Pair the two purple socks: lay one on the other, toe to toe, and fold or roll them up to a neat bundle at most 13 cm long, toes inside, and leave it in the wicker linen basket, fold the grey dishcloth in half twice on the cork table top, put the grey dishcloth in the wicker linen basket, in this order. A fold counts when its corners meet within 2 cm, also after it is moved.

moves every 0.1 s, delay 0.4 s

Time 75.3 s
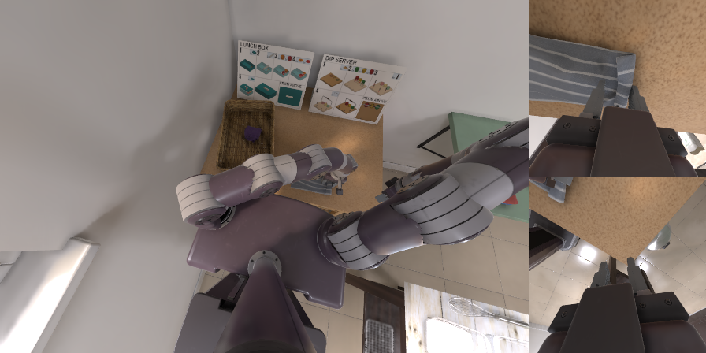C568 R622685300500600500586500551034e600563287 L580719328500600500596500473044e530617308

L501497499
L503494498
L506489497
L508483498
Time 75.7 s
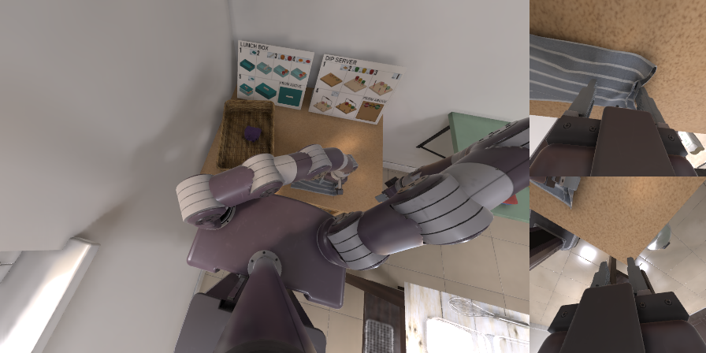C568 R622685300500600500586500551034e600563287 L580719328500600500596500473072e530617308

L505478498
L495477499
L480480502
L472485504
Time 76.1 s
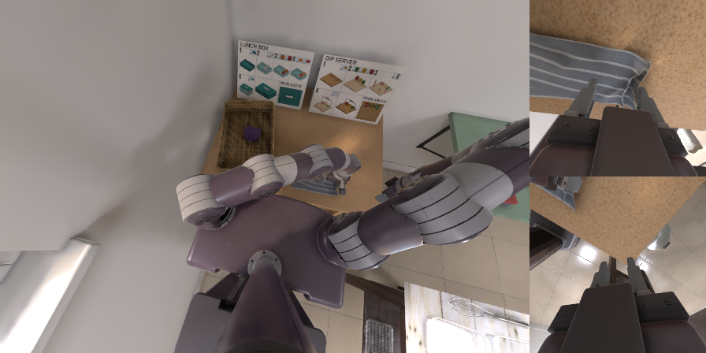C568 R622685300500600500586500551034e600563287 L582716327500600500596500473072e531616307

L473488503
L481492502
hold
hold
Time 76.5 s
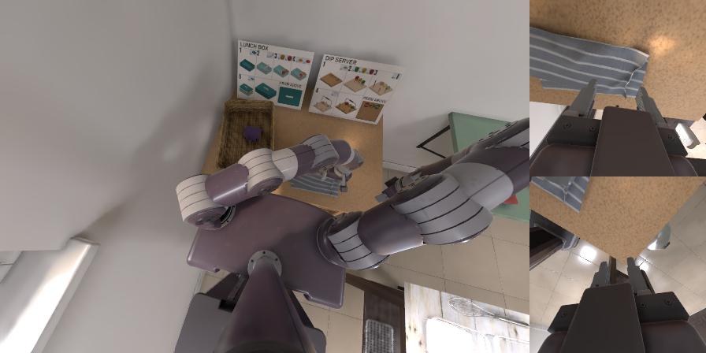C568 R621685300500600500586500551034e599563287 L578707328500600500596500473072e530605308

hold
L498499499
hold
hold
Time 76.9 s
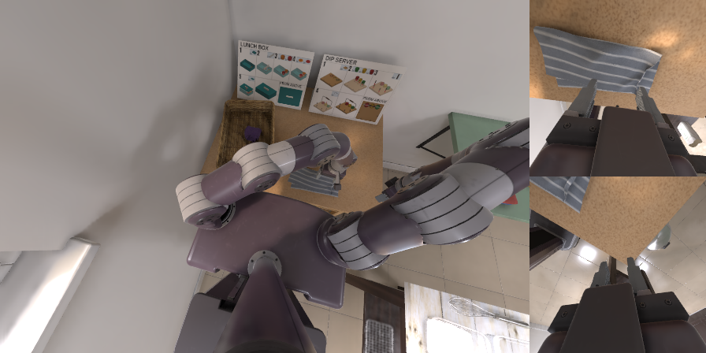C568 R622685300500600500586500551034e600563287 L572705329500600500596500473072e529597310

hold
L499507495500500500468
L498515491
L497521488
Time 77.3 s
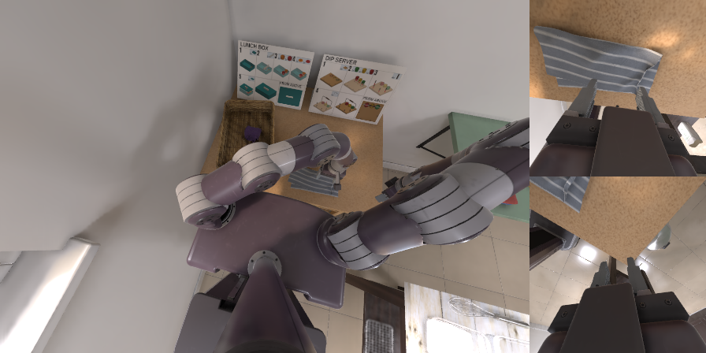C568 R622685300500600500586500551034e600563287 L572705329500600500596500473072e528597310

L498525486
L497525486
L498522490
L498517494
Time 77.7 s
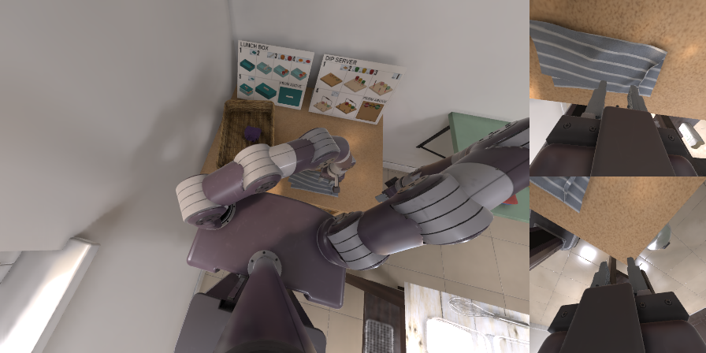C568 R622685300500600500586500551034e600563287 L572710326500600500596500473040e529599309

L499511498
L499506499
hold
hold
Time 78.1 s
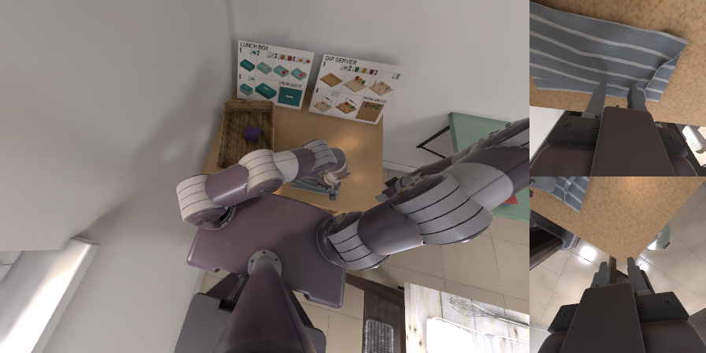C568 R622685300500600500586500551034e600563287 L571721322500600500596500473040e530608306

hold
L503501498
L508501496
L510501495
L509501495
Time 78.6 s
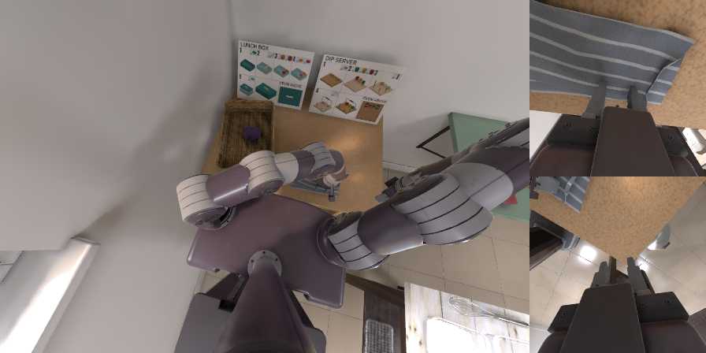C568 R622685300500600500586500551034e600563287 L571722321500600500596500473040e531611306

L506501497
hold
hold
L499501499
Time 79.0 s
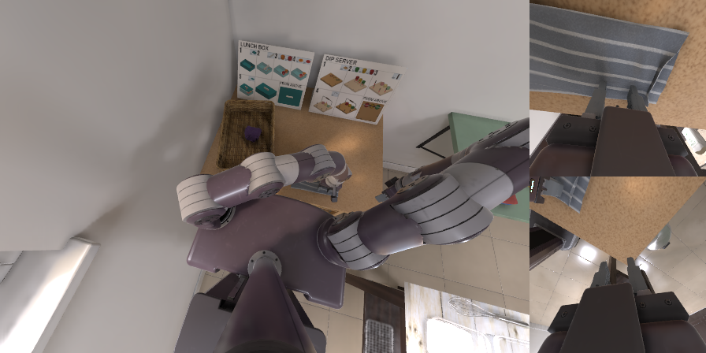C568 R622685300500600500586500551034e600563287 L574722320500600500596500473039e531613305

L499499499
L499491499
L499482499
L499475499
L499474500
